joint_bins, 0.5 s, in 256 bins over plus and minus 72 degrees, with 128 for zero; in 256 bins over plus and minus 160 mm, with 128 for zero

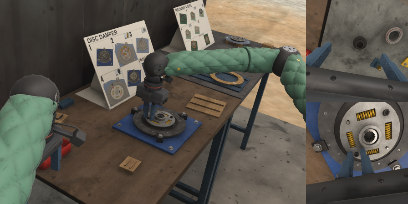R joints 113 74 -113 110 -86 86 137, 686 -506 52, 0 0 -100, -98 21 0, 17. L joints 98 35 -83 102 98 -99 69, 753 71 176, 0 0 -100, 0 100 0, 110. Torso joints 568. Camera 406 534 707, 22 -85 -48, -94 -32 12

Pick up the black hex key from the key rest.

128 125 134 128 130 129 86 39 128 128 128 128 128 128 128 255 128
